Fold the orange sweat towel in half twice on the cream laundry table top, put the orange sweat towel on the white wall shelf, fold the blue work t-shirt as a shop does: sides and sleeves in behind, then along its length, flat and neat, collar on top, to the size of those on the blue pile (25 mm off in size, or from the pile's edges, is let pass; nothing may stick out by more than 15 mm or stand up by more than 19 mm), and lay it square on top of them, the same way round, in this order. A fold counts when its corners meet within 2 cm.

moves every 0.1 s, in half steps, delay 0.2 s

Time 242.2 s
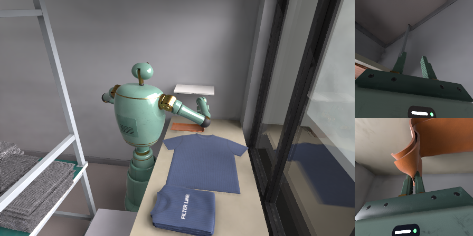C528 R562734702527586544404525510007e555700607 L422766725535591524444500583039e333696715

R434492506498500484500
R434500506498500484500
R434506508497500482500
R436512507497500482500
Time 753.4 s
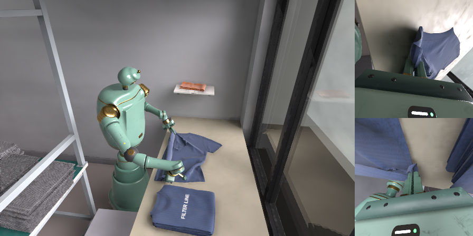C528 R482766520463584540488538408003e433702507 L496767666552583479583446489006e413715725

L498498500
R500500500500500500517 L498498500500502500517
hold
L500500502500500500500
hold
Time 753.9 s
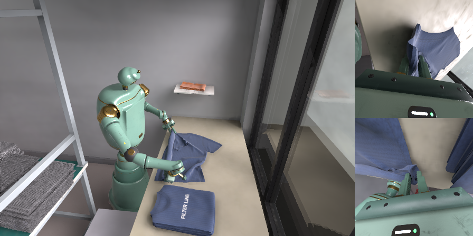C528 R483766520463584540487538408020e433702507 L496767666552583479583445488023e413714726

hold
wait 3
R498498500
hold
hold
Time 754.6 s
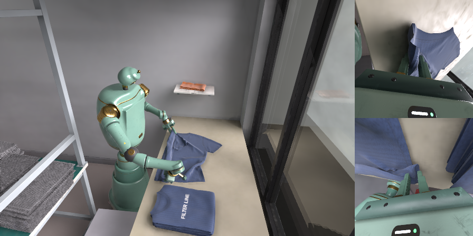C528 R483766520463584540488538408020e433702507 L496767666552583479583445489023e413714725

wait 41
R502496500 L498494500501500504500e502502500
R504492497 L496486503501500510503
R503488495 L495478505502500514500
R505486493500500500503 L495472505503500520500
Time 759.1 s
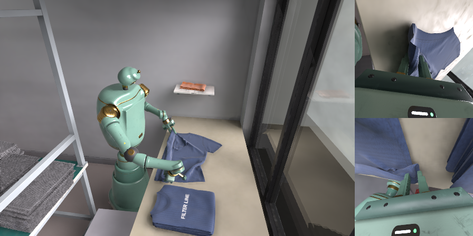C528 R483766520463584540488538408020e433702507 L496767666550584479584447489023e415714726

R507484491 L496466503506500525500
R509484493 L500464500506498527503
R507484493 L508464497506498527500
R505484493 L514464496508498527500
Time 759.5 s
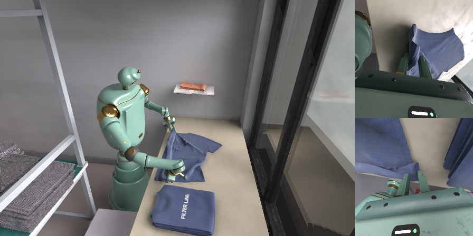C528 R484763518463584540487538408023e435700506 L495760667536591482591461487029e427712730

R503486493497504496500 L517466493510494525500e595484498
R501488496497508490500 L519468491507490521500e585486490
R497490494498508486500 L522468485507486517500e583488484
R495490495498510486500 L525470478506484515503e581490474
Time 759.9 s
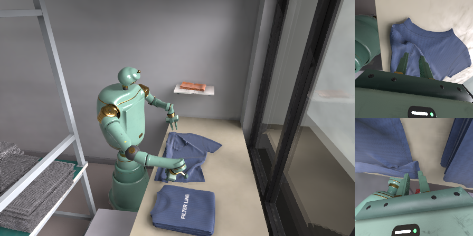C528 R485759517467586539486537408023e433699504 L498752665518598488598481490029e446708729

R493490495498512486500 L530472471506484513500
R491490495498512486500 L532474467506482513500
R489492496498512486500 L529478465506482513500
R492492497500512484503 L529482463506484513500
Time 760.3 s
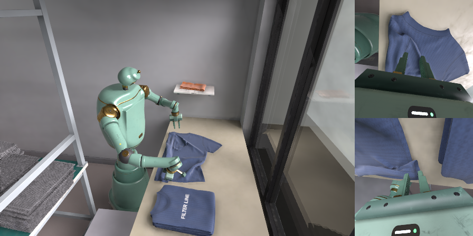C528 R484758516478589540483537408023e423701498 L504747660510599494600490500032e463706723

R492490499498512484500 L529488461503482510500
R492490501498512484500 L531494463501480506500
R492490501498512484500 L529500463498478502500
R492490501496512484500 L529504461494476499500e517518461
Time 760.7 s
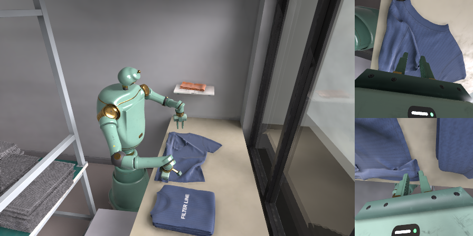C528 R483756516492592539479537409026e413702494 L510744652501600499599499514032e476705713

R494490501495514482500 L529508461493474497500e509522462
R494490501495514482500 L529510461493474497500e509520462
R492490501496512484500 L527512464493476497500e507520465
R492492501498510486500 L522514469493480497500
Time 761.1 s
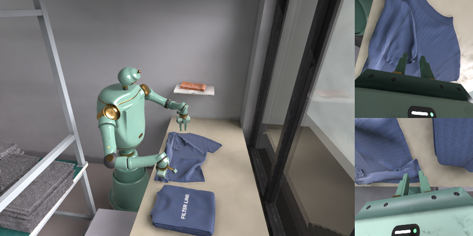C528 R481754516508593536475537410026e404702491 L517745644502600496595500532032e479709705

R496494501499508490500 L517512475495486497500
R496494503499506494500 L512510484498490498500
L507506493
R498498500500500498500 L502500498
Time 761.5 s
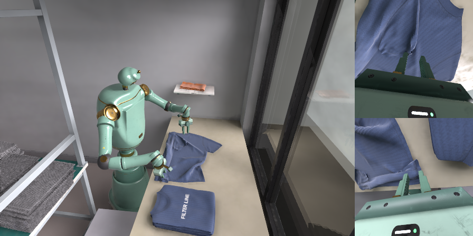C528 R480752516518593533472537411026e398702489 L521748638504600493590500544032e480712699

R500500500
hold
hold
hold
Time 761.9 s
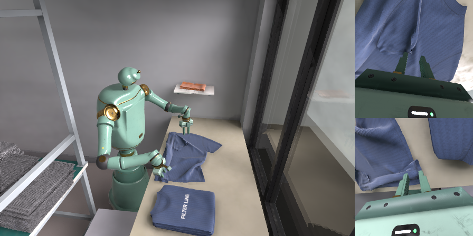C528 R480752516520592533472537412026e397702489 L522749637504600492589500545032e480712699

R500502502500500500503 L500502500502500502500
R500504502 L500506498507502503503
R499508504498498500500 L499510496513504504500
R499510506498496500500 L501514496517506508500
R501512506498496500500 L501516496522508509500
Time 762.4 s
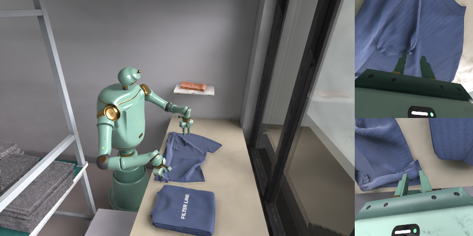C528 R480753517520593532473537411029e398703490 L522750636502600497590500544035e482711696

R501514508498496500504 L501518494526508510500
R501516508498496500500 L501518494526508510500
R501516508498496500500 L503516493526508510500e531474461
R501514508500496500500 L503516495525508508500e533468461
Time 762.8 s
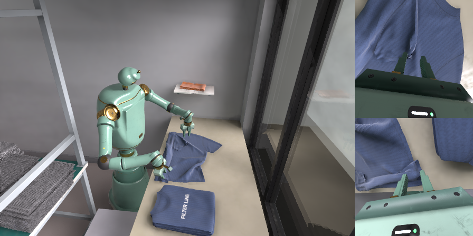C528 R481756518518593532475536410033e399705491 L523754635495599515592499538035e488708688

R501514508500496500503 L503516495523508509500e528468457
R501514506498496500500 L501514496522508509500e524472458
R501512506498496500500 L501510496519506507503e521476461
R501508506 L502508498515504506500e513486468
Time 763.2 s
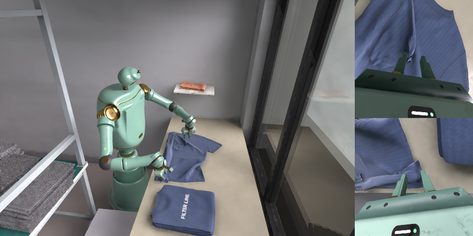C528 R481760520517593532478535409036e400706492 L523758634489594534595499532035e494702679

R501504504498498500500 L502504498511504504500
L500502500
R498498500500500500500
hold
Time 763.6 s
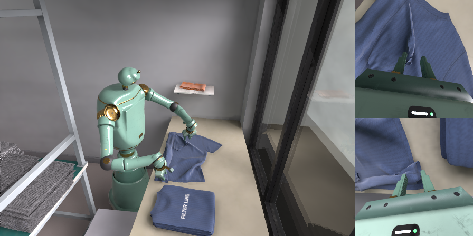C528 R481761520516594531480534408036e401707493 L524759634487590542596500530038e496700673

hold
R500500500
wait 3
R500500502498500500500 L498502498
R500502502496500501500 L498504498
R499504504494500501500 L496508499
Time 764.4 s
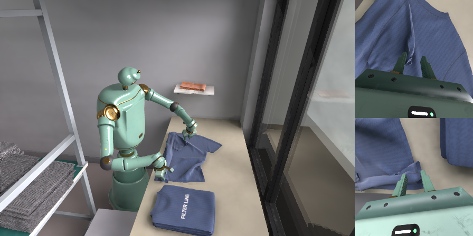C528 R481761520516594531479534408036e401707493 L524759634487590542596500530038e496700673

R499506504492500501497 L496510499
R499508504492500501500 L496512499
R499510504490500503500 L496512499
R499510504490500503500 L494514499
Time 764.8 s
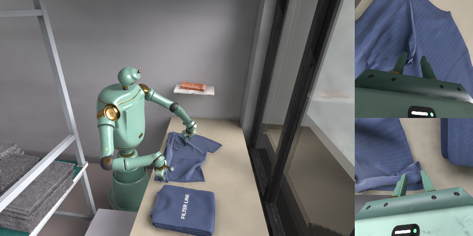C528 R481762521515595527479529407033e402708494 L523761633487590542595500530038e495701673

R501510504490500501500 L494514501
R500510502490500501500 L496514501
R500510502492500501500 L496514501
R500512502494500501500 L496514503
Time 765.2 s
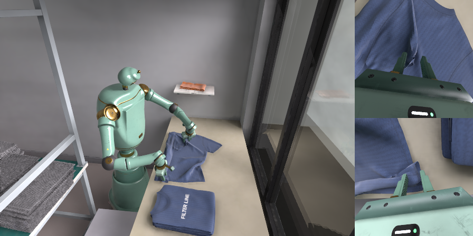C528 R481765522514597520479522405033e403709495 L522764633487590542595500530038e494703672

R498512502494500501500 L496512503
R498510502 L497510505
R498508500496500501500 L499510504
R500506500 L499508504500500500497
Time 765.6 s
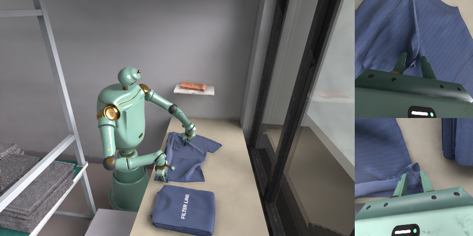C528 R481767522513598515479518404033e404710496 L521767633487590542595500530038e493705672

R500504500498500500497 L498506502500500500496
R500502500498500500508
L498500500500500500503
hold
